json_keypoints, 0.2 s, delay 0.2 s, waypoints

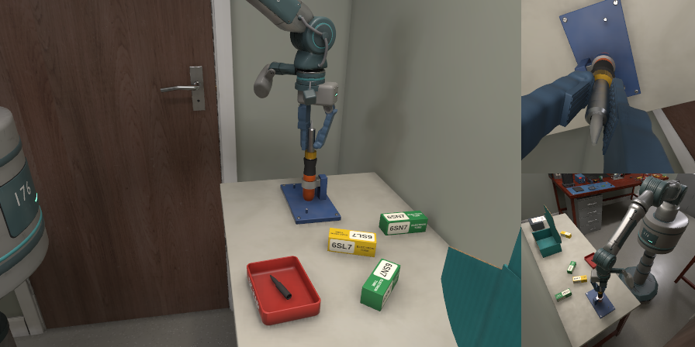R 743 138 161, 0 -1 -100, -77 63 0, 16. Camera 422 -656 478, 22 88 -42, 97 -25 -1
{"arm": {"points": [742.9, 138.5, 281.2, 756.9, 126.3, 161.3, 729.0, 149.1, 161.1]}}

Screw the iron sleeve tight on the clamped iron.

{"arm": {"points": [750.4, 141.2, 281.4, 748.9, 130.5, 161.5, 750.3, 150.6, 161.3]}}
